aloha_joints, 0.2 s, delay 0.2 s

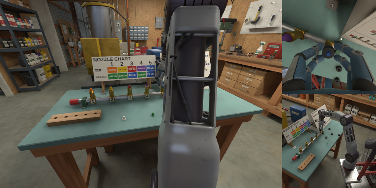R joints 54 22 86 0 73 48, 653 -454 100, 0 1 -100, -21 -98 -1, 27, tips 18 -22 147, 18 21 147, -18 22 147, -18 -22 147. Torso joints 225. Base. Head -47 27. Camera 312 123 366, 61 -65 -46, -73 -68 0
[0.941, 0.376, 1.497, 0.008, 1.273, 0.835, 0.21, 0.018, -0.022, 0.147, 0.018, 0.021, 0.147, -0.018, 0.022, 0.147, -0.018, -0.022, 0.147, 0.225, 0.000, 0.000, 0.000, -0.818, 0.480]

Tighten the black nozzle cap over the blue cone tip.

[0.937, 0.377, 1.495, 0.000, 1.276, -0.074, 0.21, 0.019, -0.022, 0.147, 0.018, 0.022, 0.147, -0.018, 0.022, 0.147, -0.018, -0.022, 0.147, 0.225, 0.000, 0.000, 0.000, -0.817, 0.480]
